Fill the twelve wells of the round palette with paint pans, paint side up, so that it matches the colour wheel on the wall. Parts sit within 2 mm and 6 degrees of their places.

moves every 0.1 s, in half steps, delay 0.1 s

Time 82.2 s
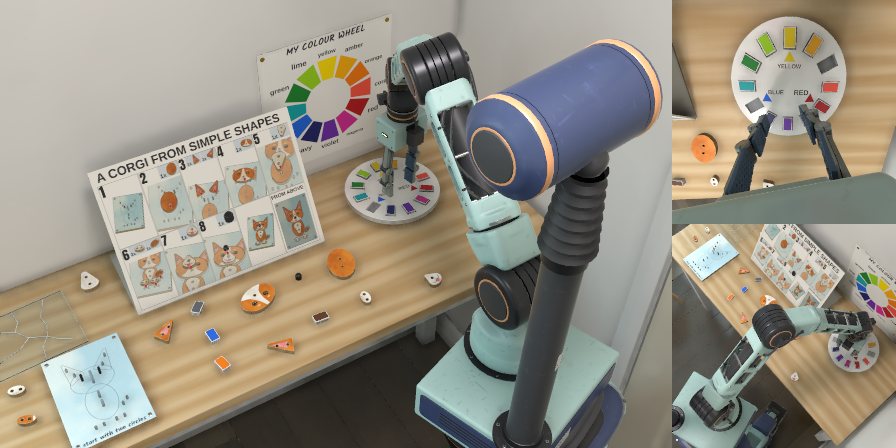C544 R522810599500600501573499568054e529689529

R419500402498462500500
R416500401498460500500
R415500403498460500500
R413500406498462500500
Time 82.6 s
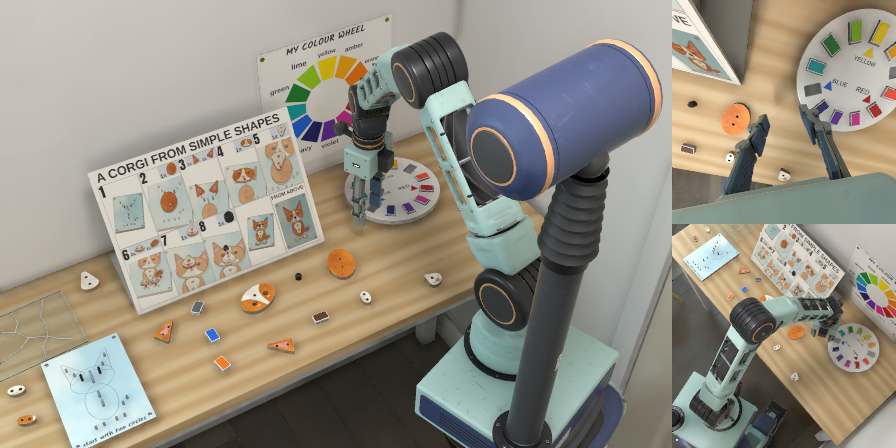C544 R504810578500600500550500587054e525681517

R411500406500462500500e473488450
R411500406500462500500
R412500410498462500500
R410500410498462500500
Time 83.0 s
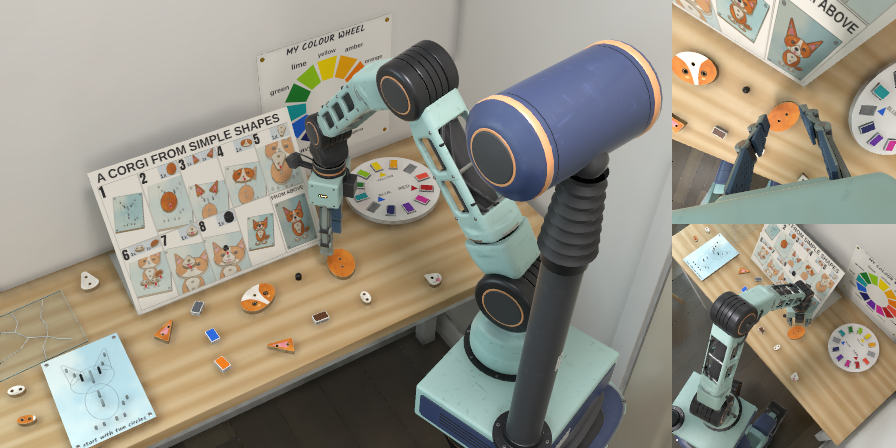C544 R485810558500600501523499597054e520678506

R408498411500462500500
R406500411500460500500
R407500415498460500500
R405500415498462500500
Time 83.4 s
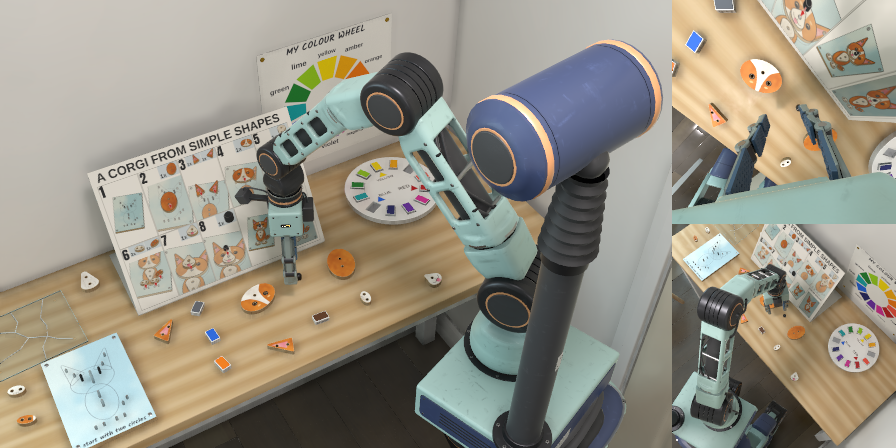C544 R464810539500600500494500600054e514678499

R405500415500462500500
R401504416500462502500
R407508423498462502500
R417512433498464500500e455534479
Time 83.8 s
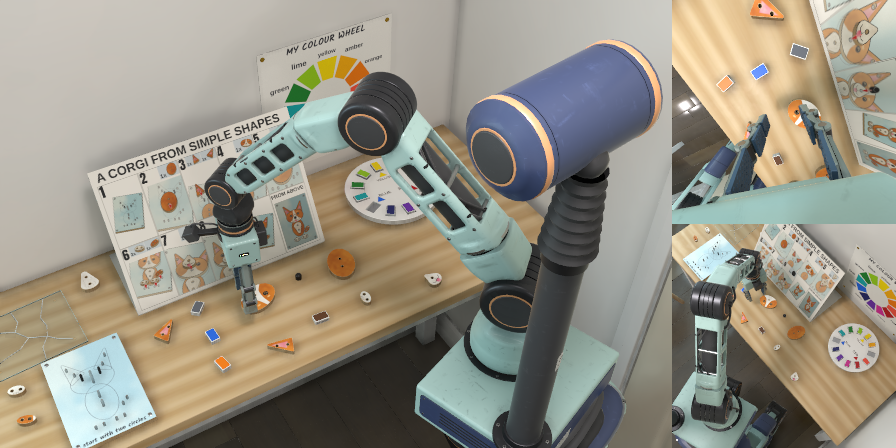C544 R443810522500600500465500594054e506683494

R431516445500470500500
R451518461500478502500
R474516481498486502500
R490510492
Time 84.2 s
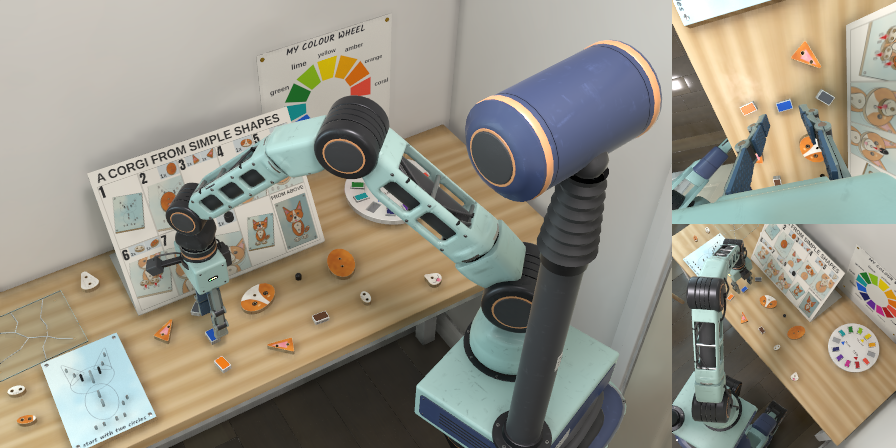C544 R430814511501600500447500585054e497690490

hold
R500500500500500502500
hold
hold
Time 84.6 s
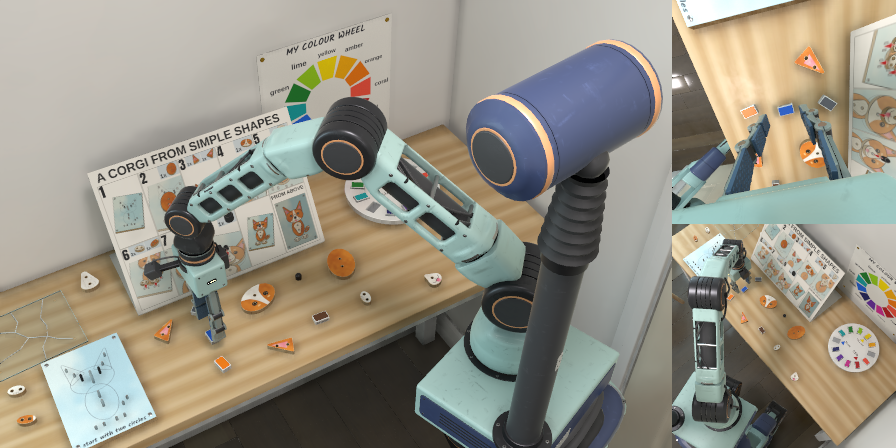C544 R429814511500600500446500584054e496691490

R500502502500500500488
R501514504
R499528504
R499534504
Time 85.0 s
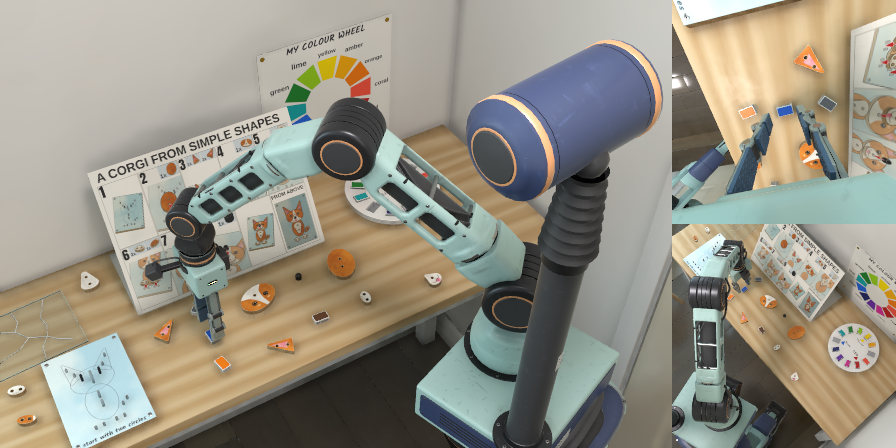C544 R429816511500600500446500584042e496691490

R499532504
R499522504
R498512502
R500504500
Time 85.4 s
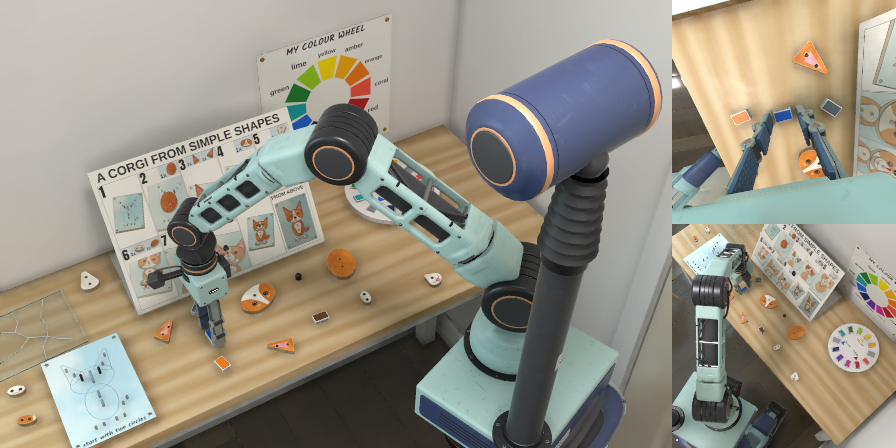C544 R429822512500600500446500584042e493695492

hold
hold
R500500500500502500482
hold
hold
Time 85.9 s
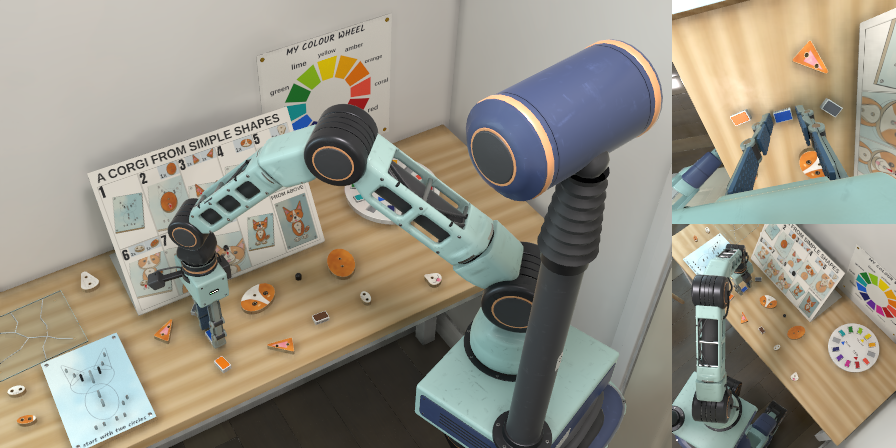C544 R429823512500600500446500584042e493695492

hold
hold
hold
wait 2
R500484500
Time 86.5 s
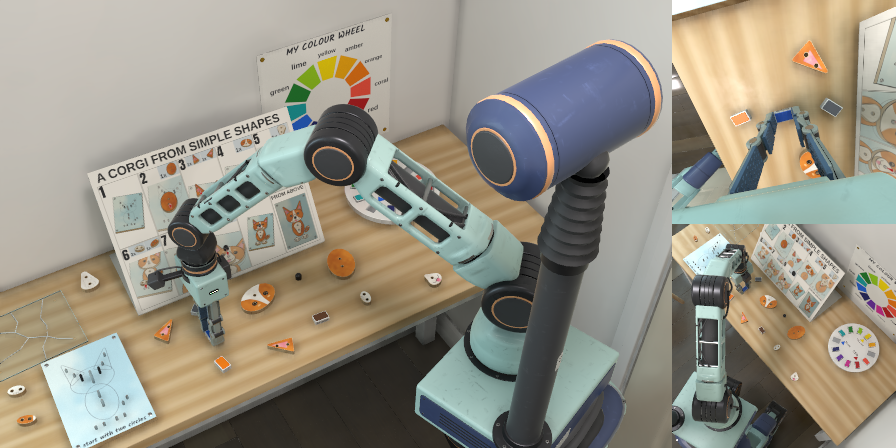C544 R429823512500600500446500584029e493695492

R502466502502502500500
R515450511502514500500
R530448526500528500500
R553456550498544500500
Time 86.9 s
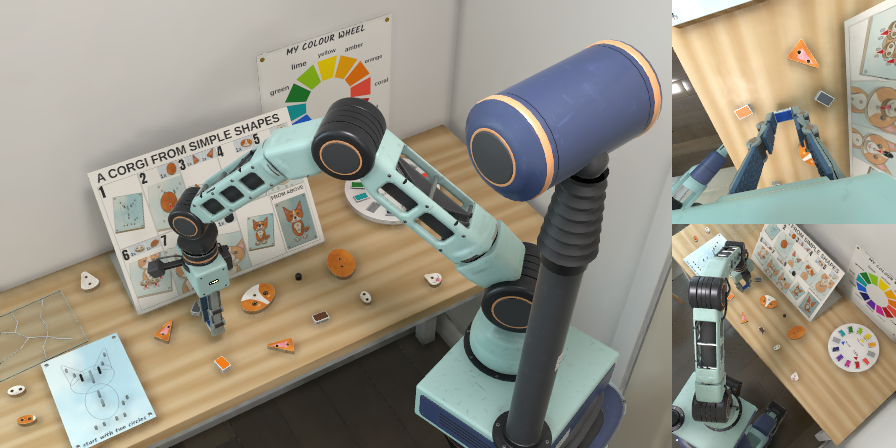C544 R431815513500600501452499588029e496691491

R573470569498554498500
R586486578500560498500
R588496580500560498500
R588500580500558500500
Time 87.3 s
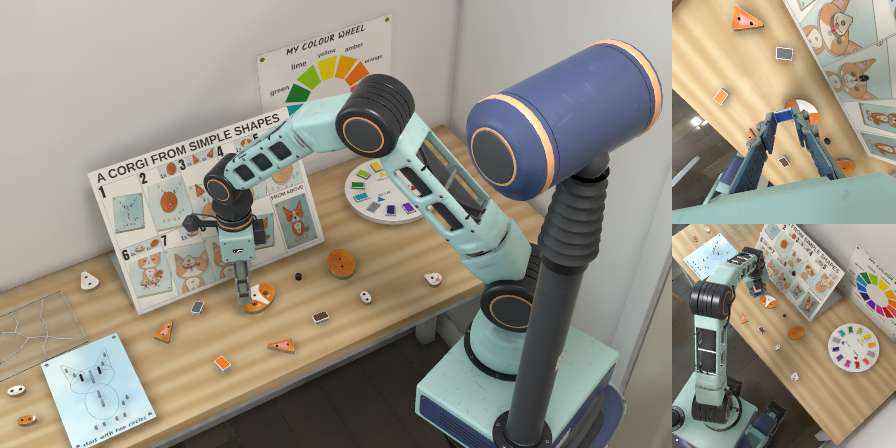C544 R447809528500600500491500600029e505683493

R588500580500558500500
R590500579500560498500
R586500580500556498500
R584500583502550498500e517496521
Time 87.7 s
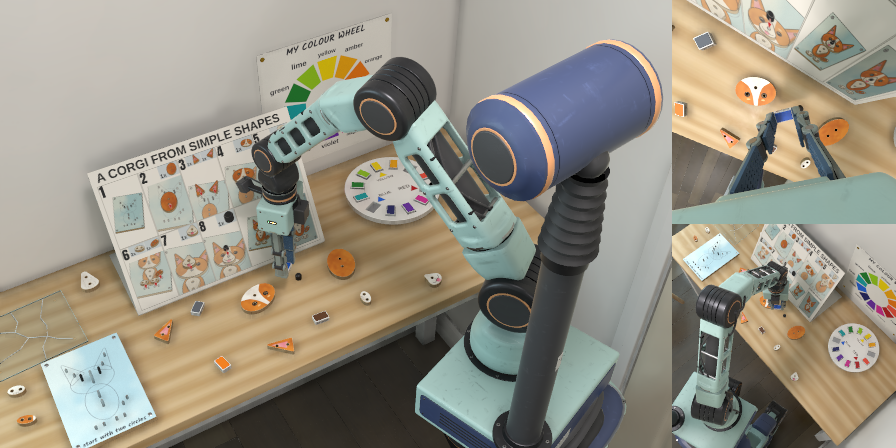C544 R466809545500600500535500594029e512680498

R584500583502540500500e517500525
R583500585502524500500e521502534
R579498586500510500500e523506544
R575500589500504498500
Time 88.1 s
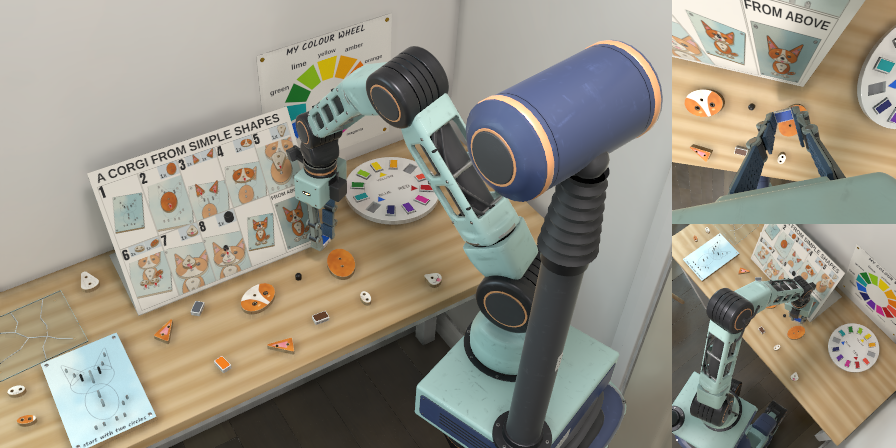C544 R483809560500600501556500583029e517679504

R574500593
R570504594502500500500
R564508595
R557518586
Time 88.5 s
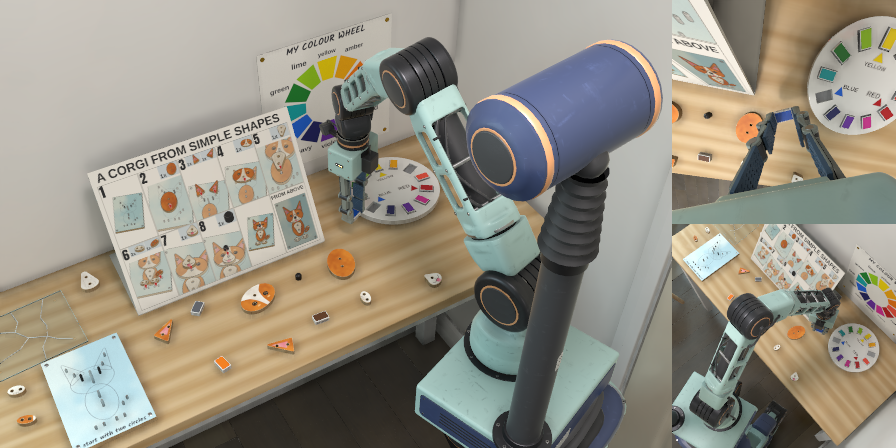C544 R501810582500600500558500582029e521683516

R544522573
R527522550
R514520530
R505514513
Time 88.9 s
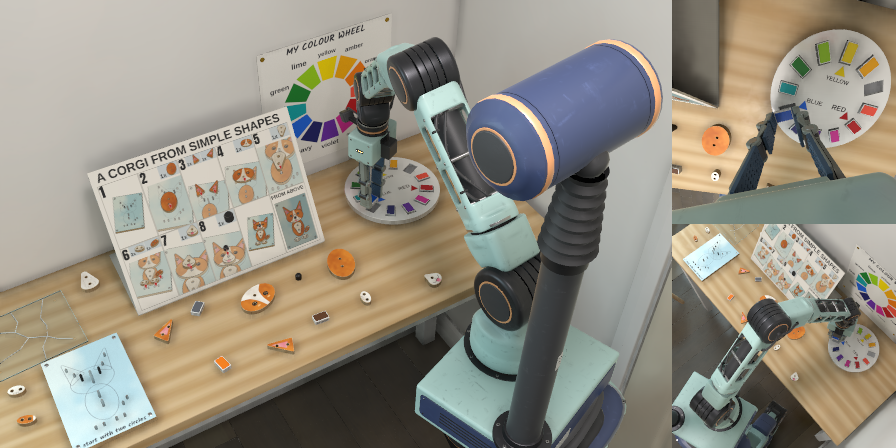C544 R509814596500600500557500582029e524689527

R501508504
hold
hold
R500500500
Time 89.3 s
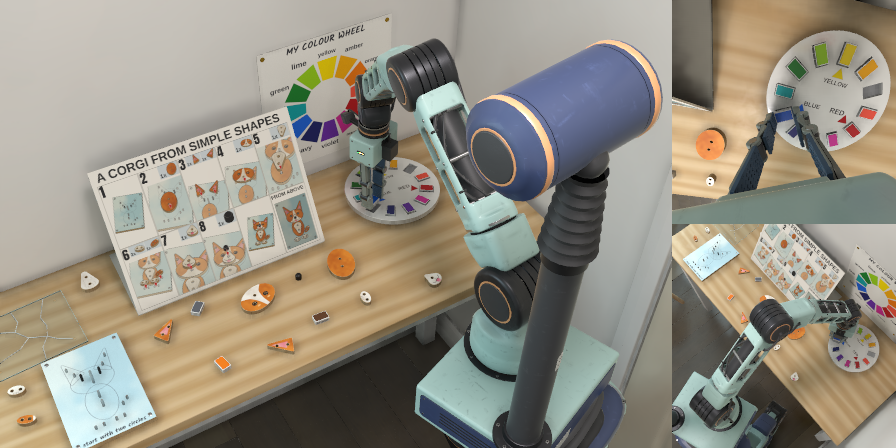C544 R510816597500600501557499582029e524691529

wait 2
R502502500
R504506499
R504508499
R502510500
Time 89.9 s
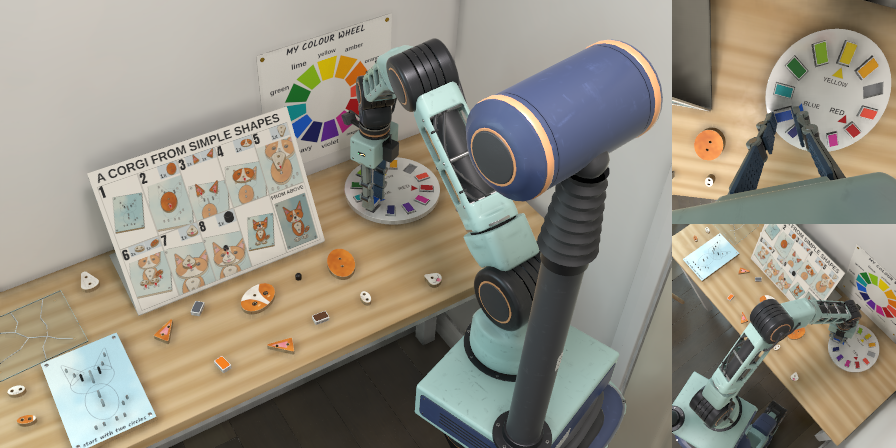C544 R510817597500600501558499582029e524691529

R502512500
R500512500
R500512498
R500508500
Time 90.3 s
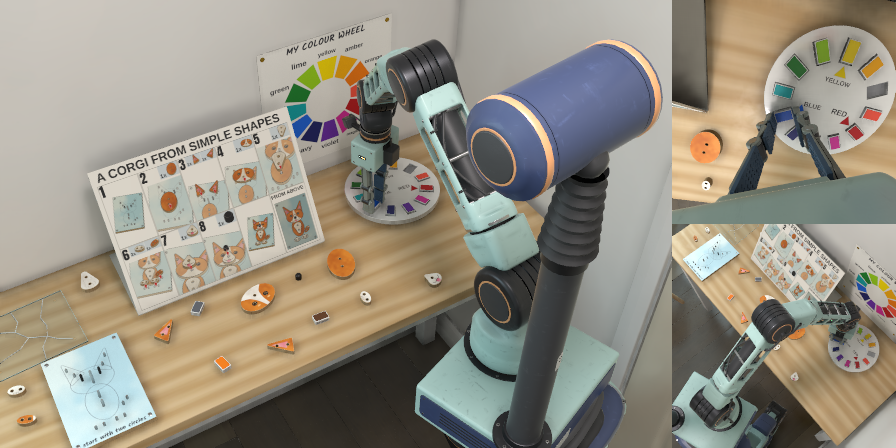C544 R510819597500600501558499582029e524692530

R500504500
hold
R500502500
hold
R500502500500500500510
R500502500500500500508
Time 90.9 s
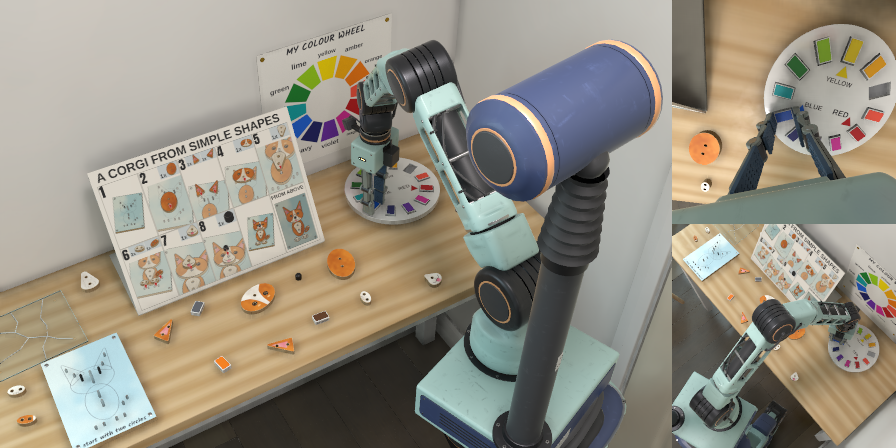C544 R510820597500600501558500582029e524693530

hold
hold
hold
hold
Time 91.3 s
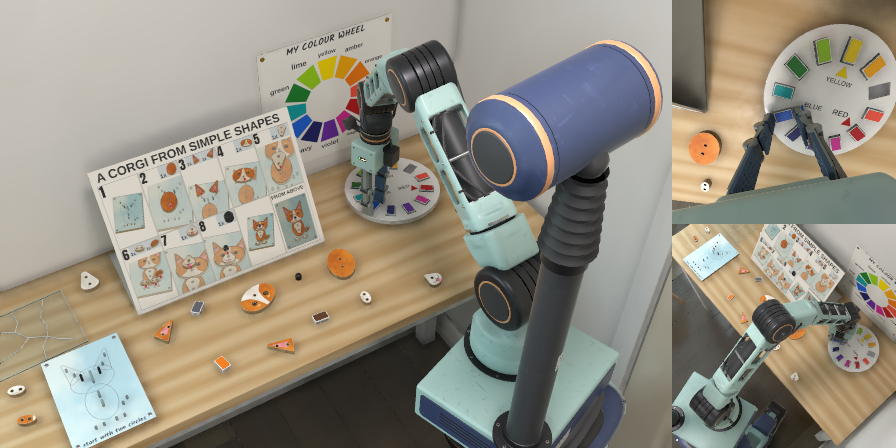C544 R510820597500600501558500582037e524693530

R500496500
R500484500
R496472493500496500500
R489462476500488500500
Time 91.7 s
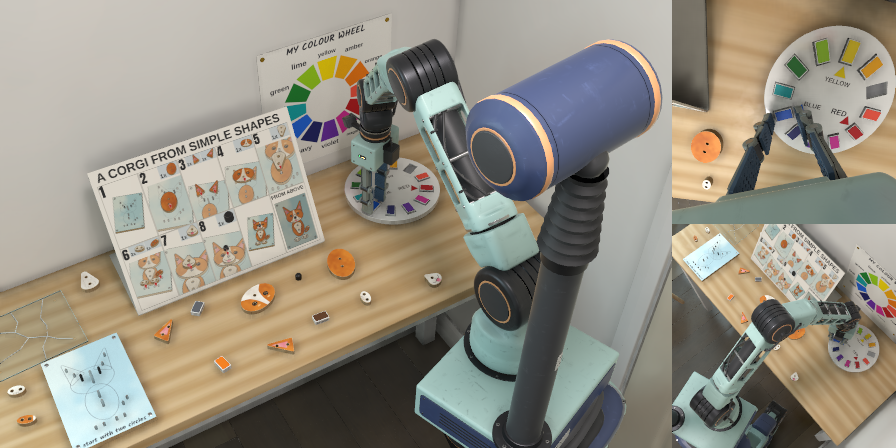C544 R510817597500600501557499582037e524692530

R476460452498480500517
R459468421498472500500
R446482399500466498500
R440492388500462498500e486464433
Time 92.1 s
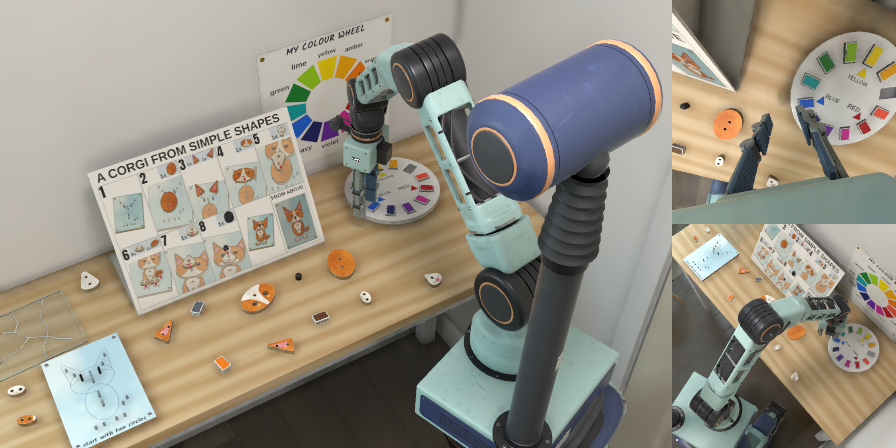C544 R505811587499600500546500589044e525684522

R438498388500464500500
R436500389498464500500
R433500391498464500500
R431500392498464498500
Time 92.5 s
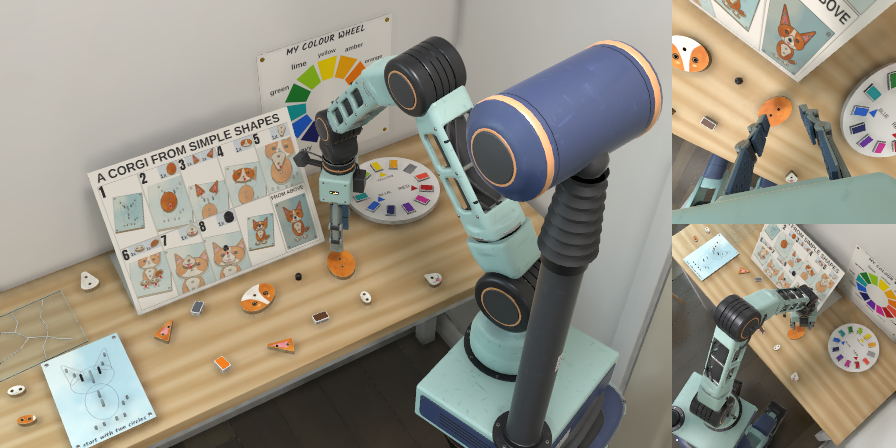C544 R489810560500600500516500599054e523677508

R429500394498464500500
R427500395500464500500
R426500397500464500500
R424500399498464500500
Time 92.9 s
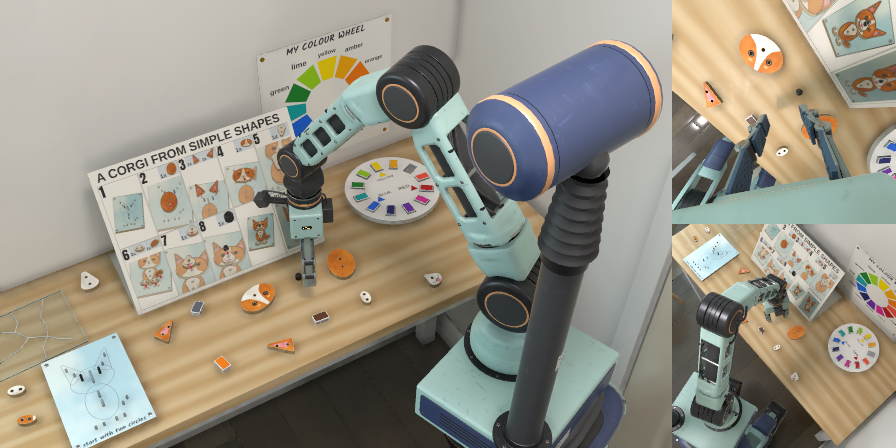C544 R474810537500600501489499599054e520675498

R422500400498462500500
R418500399498464500500
R419500402498464500500e462514465
R417504407498464500500e458520466
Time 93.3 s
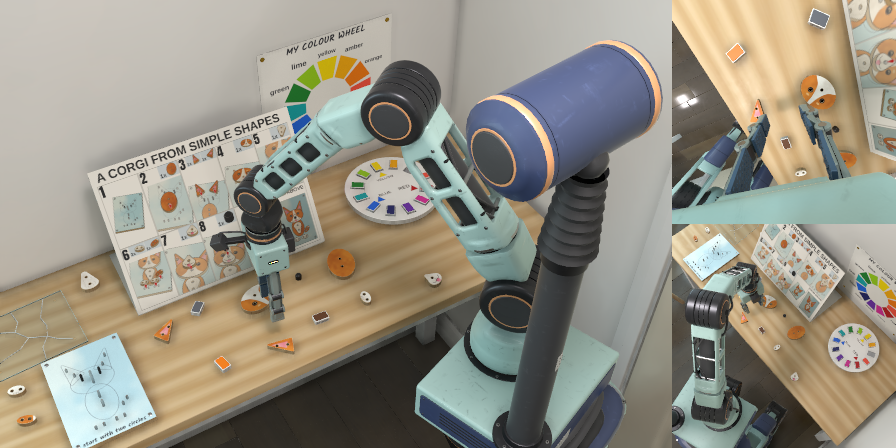C544 R458810518501600500465500594054e514677491

R421508412500464502500e458526474
R427514425500468502500e459528482
R443516440498474502500e465526487
R461516461498480502500
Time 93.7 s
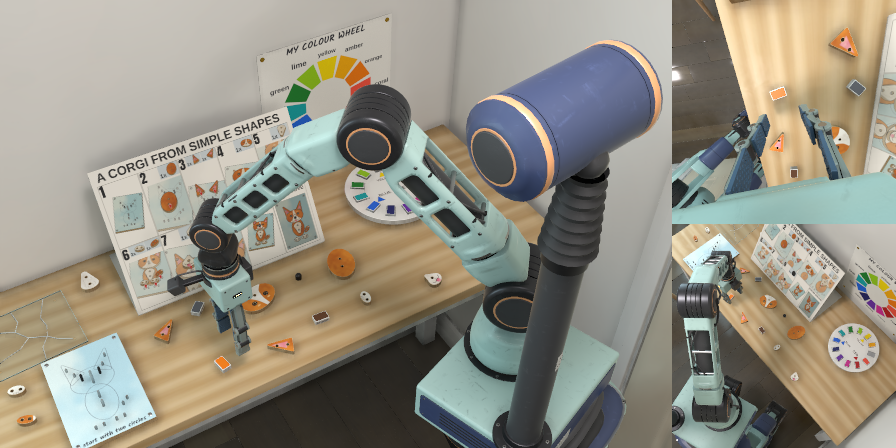C544 R439812498501600500440500580054e504682485

R479514480500488502500
R492510491
hold
R500500502498500500500
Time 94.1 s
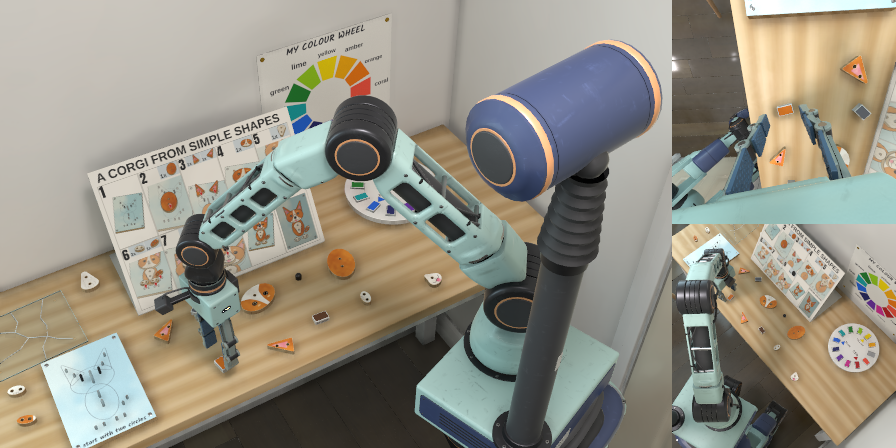C544 R435814494500600500434500575054e500685483

hold
R500500500
hold
hold
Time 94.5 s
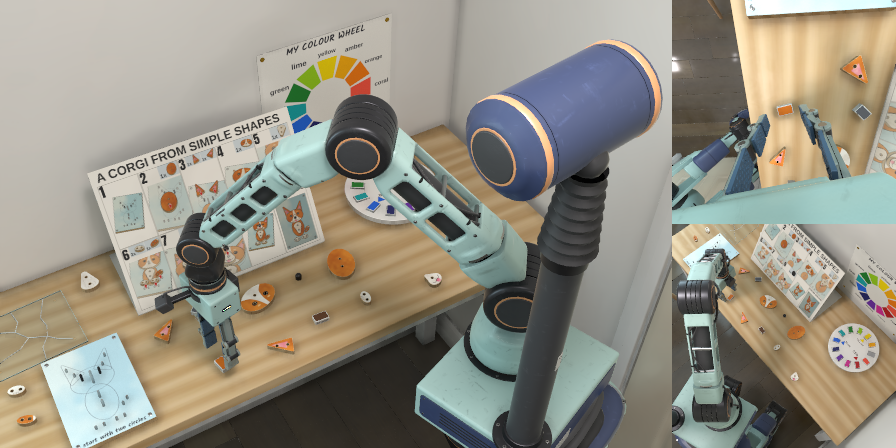C544 R435814494500600500434500575054e500685484

hold
R500514502500500500488
R500530502500502500500
R500536502
R500532502
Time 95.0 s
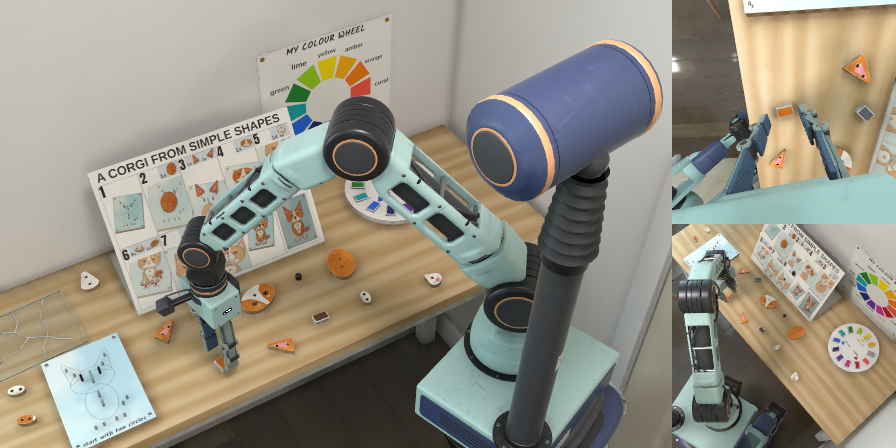C544 R435817494500600500434500575045e499687484

R500522502
R500512502502502500482
hold
hold
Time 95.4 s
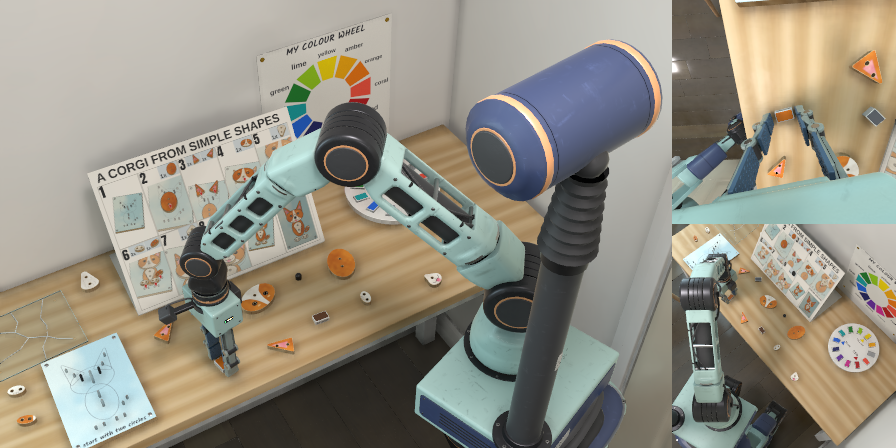C544 R436823495500600500435500576037e496689484

R500500500
hold
R500500500500500500495
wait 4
R500484500
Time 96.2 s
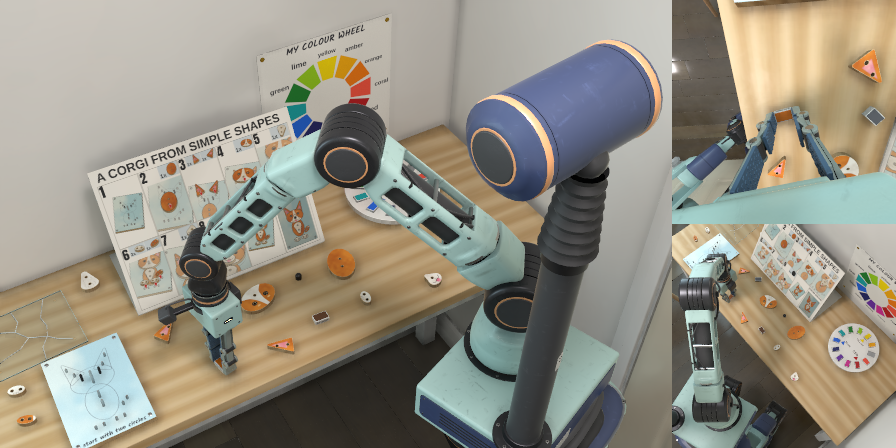C544 R435823495500600500435500576029e496689484

R502466502
R513452516500506500500
R529450533498514500500
R553456559498520500500
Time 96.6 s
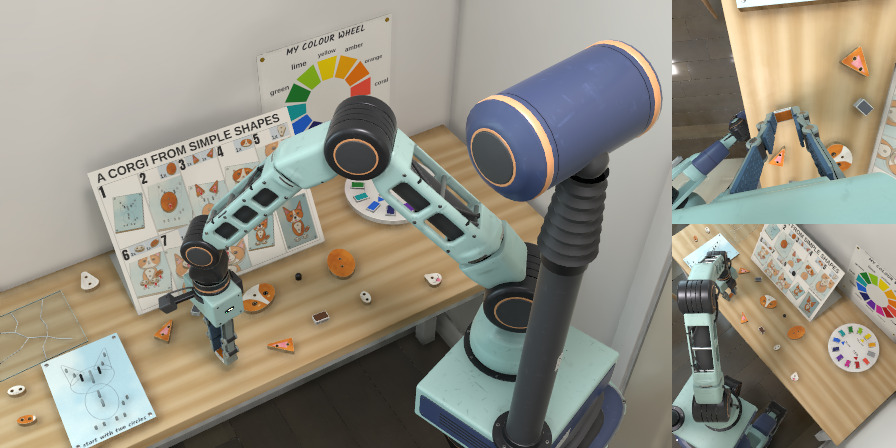C544 R436816496500600501436500577029e500686484

R571472579500524500500
R578488592500526498500
R579496594500528498500
R581500598500528498500
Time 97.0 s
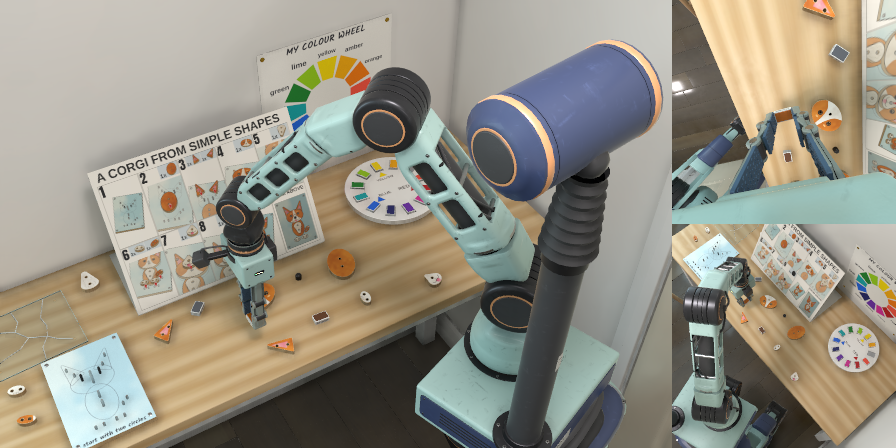C544 R450810511499600500451500587029e510678489

R579500598500528500500
R577502598500528500500
R576500599502526498500
R576500599502526498500
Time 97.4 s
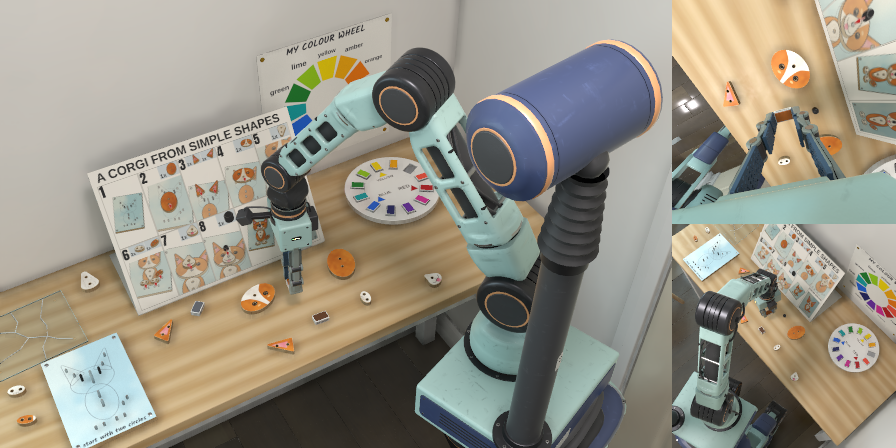C544 R470810535499600499473500596029e518676498

R574502599500528500500e517504533
R574502601500528500500
R572500604502528498500
R571500606502526498500
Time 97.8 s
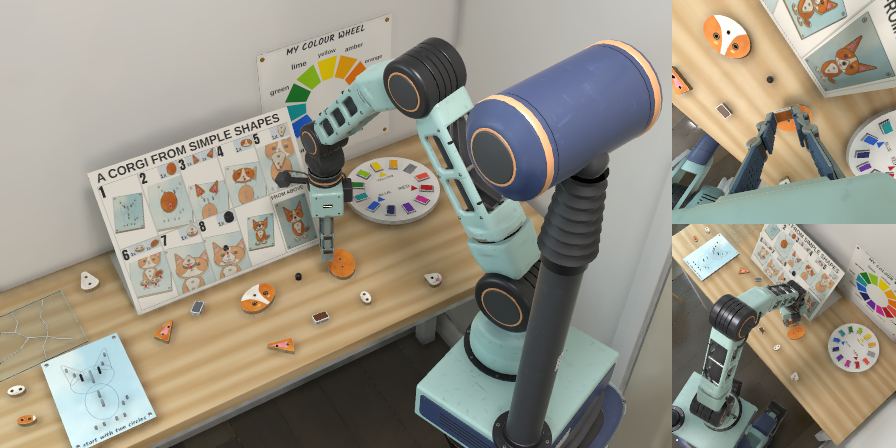C544 R487810556499600499493501600029e523676506

R570502604500526500500
R568500604502528500500
R566500603502528500500
R565500605502528500500
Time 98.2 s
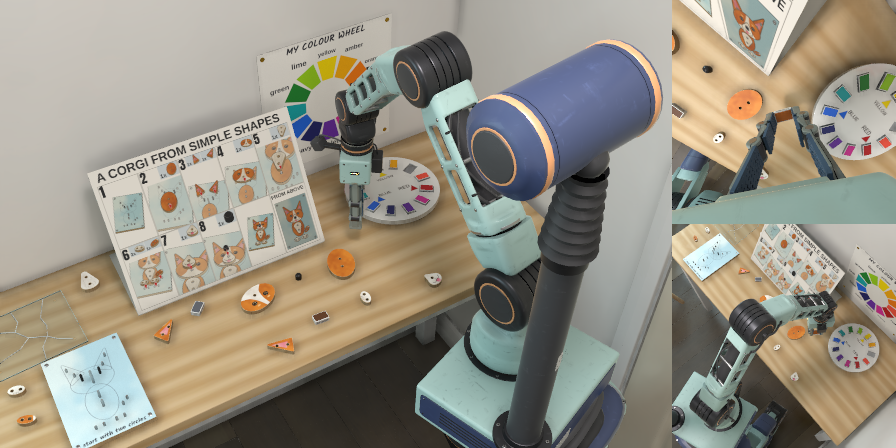C544 R502810579500600499514501599029e526680517

R565500607500526500500
R565500609500526500500
R563502609502528500500
R561506606502528502500
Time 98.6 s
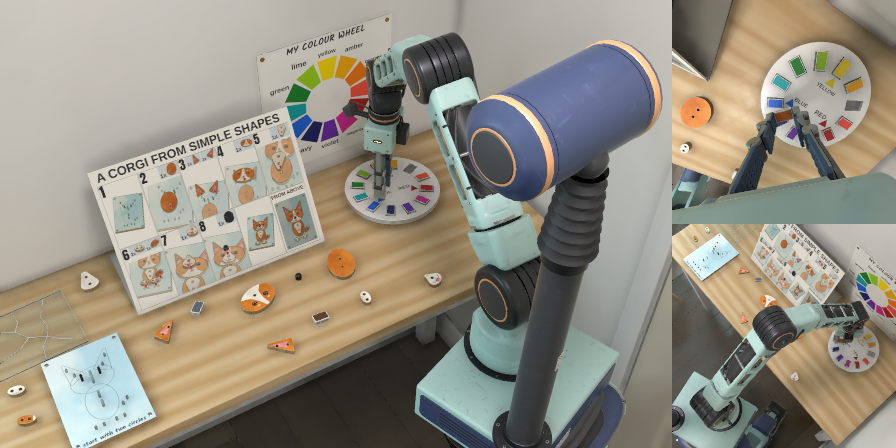C544 R517810602500600498533501594029e530689530

R558510604502528502500
R553518597502526500500
R541522579502522500500
R527522554502516500500
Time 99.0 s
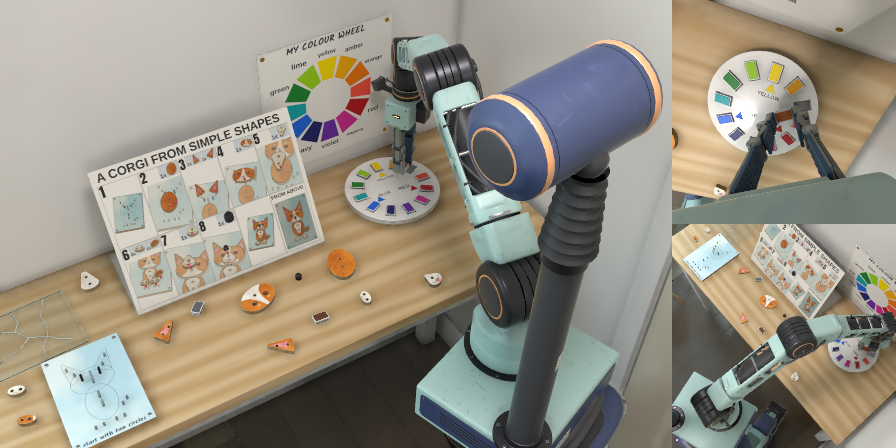C544 R529813623500600498551502586029e535702543

R517520533502510500500
R505514513
R501508504502502500500
hold
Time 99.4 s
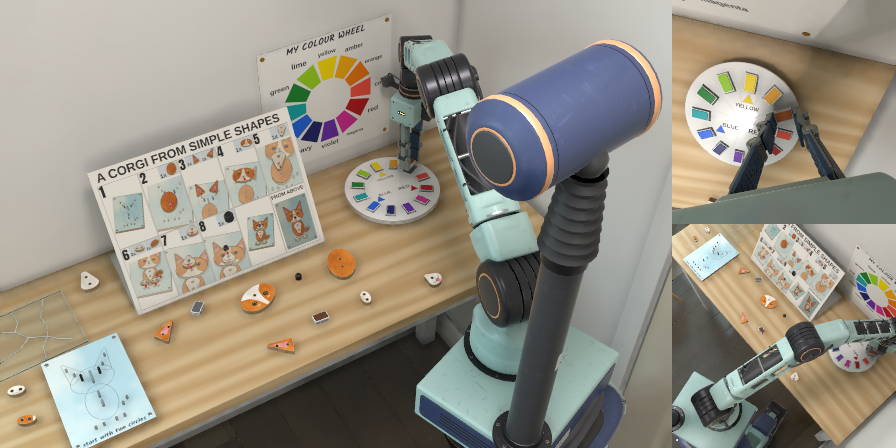C544 R532816629500600499557501582029e537711549

hold
hold
R502502498
R505504495500502500500
R505506495
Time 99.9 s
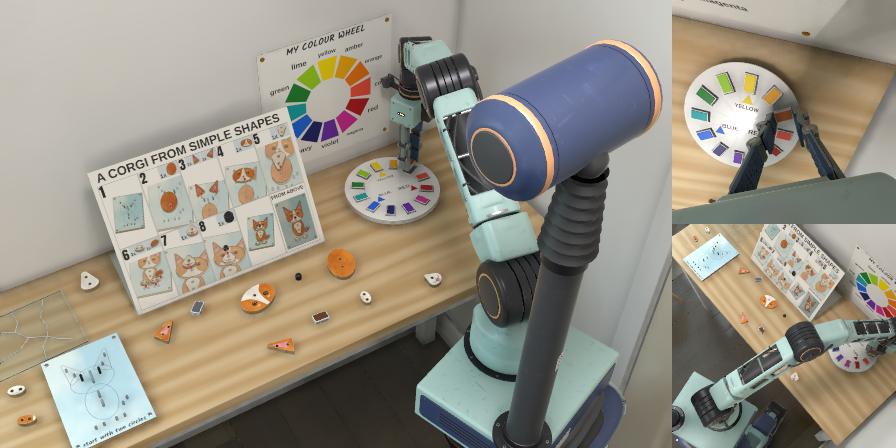C544 R532817629500600500557500582029e537710549

R504508499
R500510500
R500512500
R500510500
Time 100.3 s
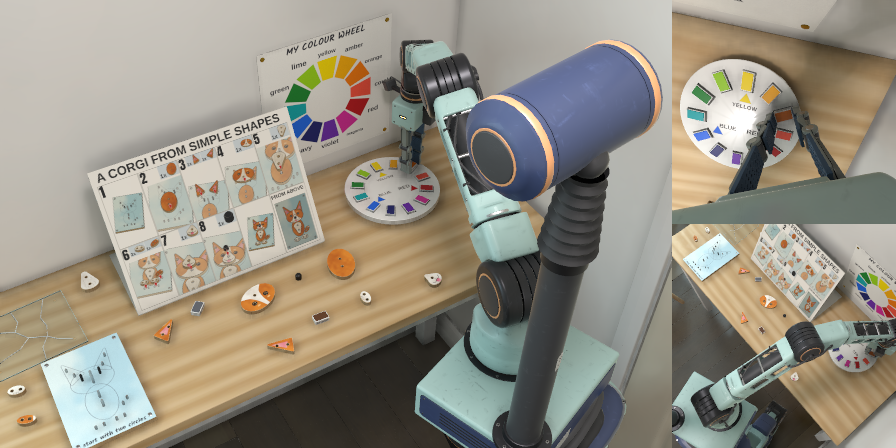C544 R533819628500600500558500582029e537711549

R500506500
hold
hold
R500502500500500500510
R500502500500500500508
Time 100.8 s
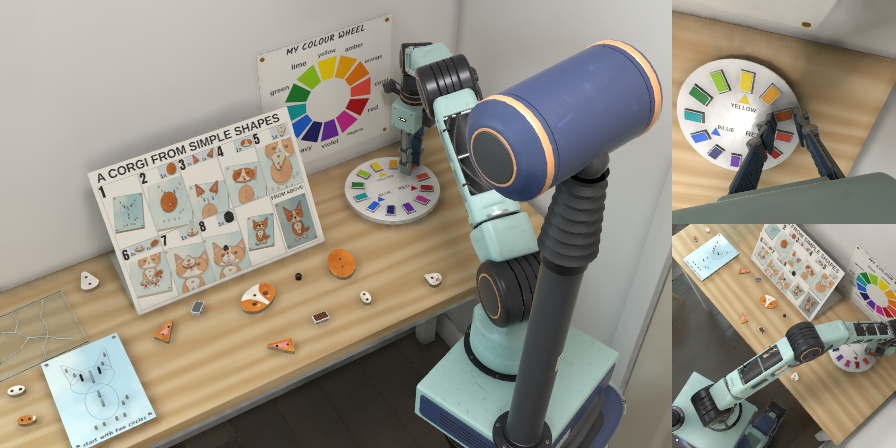C544 R533820628500600500558500582029e537711549

hold
hold
R500498500
R500488500e495494495
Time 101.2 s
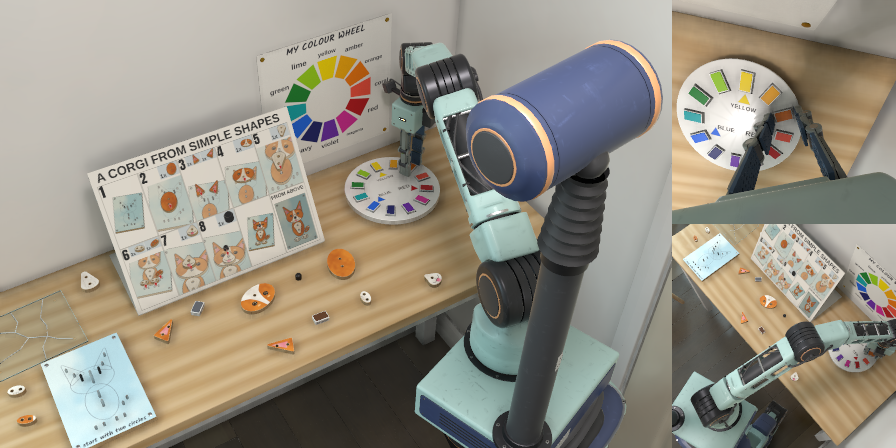C544 R533820628500600500558500582037e537711549

R500468498e496484489
R501446494e500468482
R503430487500500500533e503456475
R505424476
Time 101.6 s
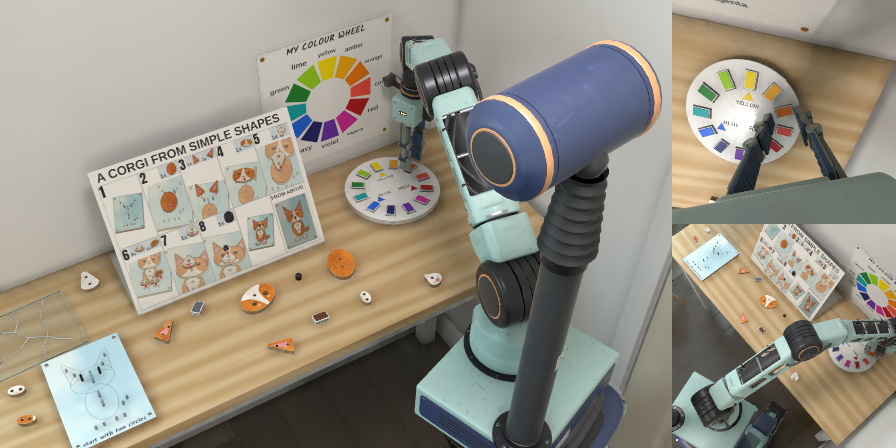C544 R533813628500600500558500581037e536708547

R506430470
R506438470
R505454474
R503472483
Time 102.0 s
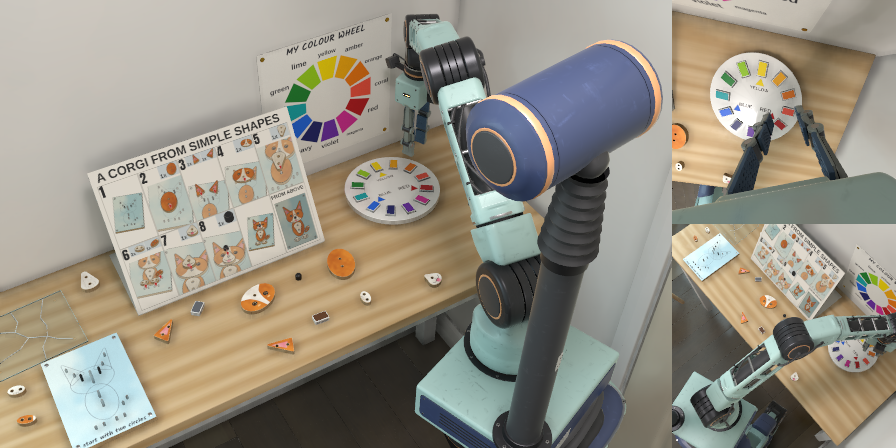C544 R534798622500600500558500581045e537696540

R502486491
hold
hold
hold
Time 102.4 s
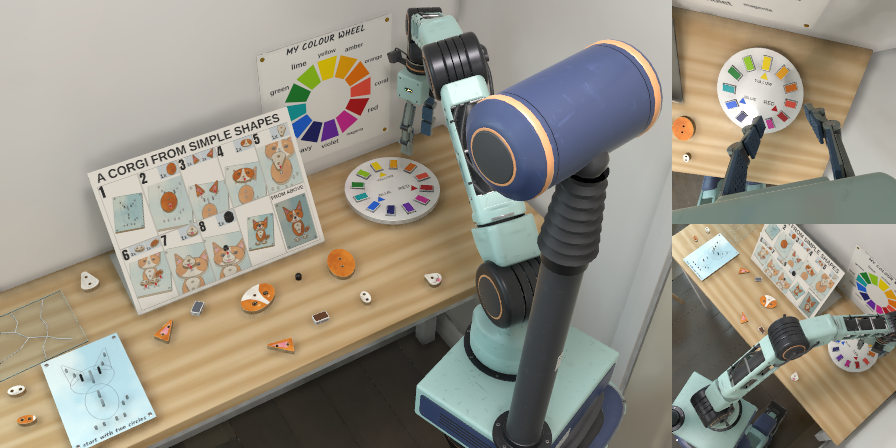C544 R534794620500600500558500581070e538693537

hold
hold
hold
hold
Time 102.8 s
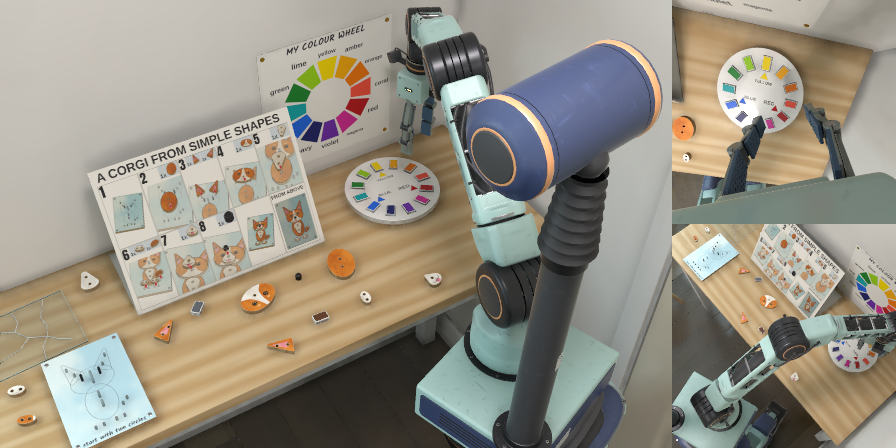C544 R534794620500600500558500581070e538693537

hold
hold
hold
hold
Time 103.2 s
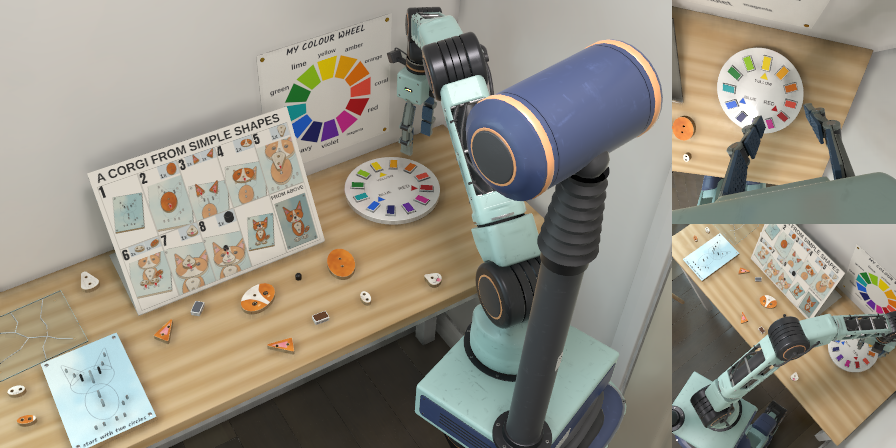C544 R534794620500600500558500581070e538693537

done
